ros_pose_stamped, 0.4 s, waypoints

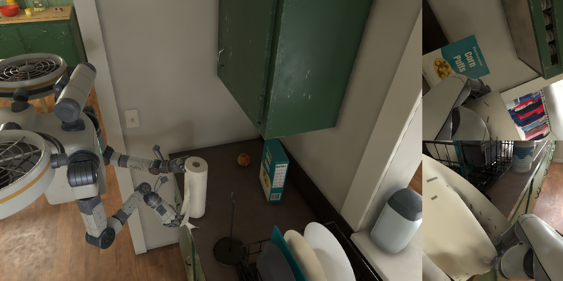R 389 -119 990, 61 12 -79, 17 -99 -2, 0, tips 5 47 122, 21 43 123, 3 60 131, -13 47 122, -27 49 109. L 484 2 1179, 35 -88 33, -93 -36 3, 86, tips 15 8 124, 20 -94 126, 3 -93 127, -13 -93 123, -29 -106 101. Camera 249 -1013 2107, 23 76 -60, 96 -29 1
right_pose: {position: {x: 0.3887, y: -0.1188, z: 0.9896}, orientation: {x: -0.942, y: -0.079, z: -0.326, w: 0.035}}
right_gripper: {position: 0.0000}
right_thumb: {thumb_x: 0.0051, thumb_y: 0.0475, thumb_z: 0.1224}
right_index: {index_x: 0.0208, index_y: 0.0430, index_z: 0.1228}
right_middle: {middle_x: 0.0027, middle_y: 0.0600, middle_z: 0.1310}
right_ring: {ring_x: -0.0127, ring_y: 0.0469, ring_z: 0.1216}
right_little: {little_x: -0.0273, little_y: 0.0491, little_z: 0.1093}
left_pose: {position: {x: 0.4839, y: 0.0023, z: 1.1788}, orientation: {x: 0.484, y: -0.317, z: 0.669, w: 0.467}}
left_gripper: {position: 0.0862}
left_thumb: {thumb_x: 0.0145, thumb_y: 0.0077, thumb_z: 0.1242}
left_index: {index_x: 0.0198, index_y: -0.0944, index_z: 0.1261}
left_middle: {middle_x: 0.0031, middle_y: -0.0927, middle_z: 0.1271}
left_ring: {ring_x: -0.0127, ring_y: -0.0931, ring_z: 0.1230}
left_little: {little_x: -0.0286, little_y: -0.1056, little_z: 0.1010}

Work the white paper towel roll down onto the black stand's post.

right_pose: {position: {x: 0.3951, y: -0.1195, z: 0.9819}, orientation: {x: -0.944, y: -0.077, z: -0.318, w: 0.032}}
right_thumb: {thumb_x: 0.0185, thumb_y: 0.0762, thumb_z: 0.1080}
right_index: {index_x: 0.0182, index_y: 0.0297, index_z: 0.1161}
right_middle: {middle_x: 0.0053, middle_y: 0.0381, middle_z: 0.1193}
right_ring: {ring_x: -0.0124, ring_y: 0.0473, ring_z: 0.1219}
right_little: {little_x: -0.0272, little_y: 0.0491, little_z: 0.1093}
left_pose: {position: {x: 0.4828, y: 0.0036, z: 1.1799}, orientation: {x: 0.483, y: -0.317, z: 0.671, w: 0.465}}
left_gripper: {position: 0.0712}
left_thumb: {thumb_x: 0.0144, thumb_y: -0.0213, thumb_z: 0.1272}
left_index: {index_x: 0.0199, index_y: -0.0847, index_z: 0.1271}
left_middle: {middle_x: 0.0032, middle_y: -0.0773, middle_z: 0.1253}
left_ring: {ring_x: -0.0129, ring_y: -0.0906, ring_z: 0.1234}
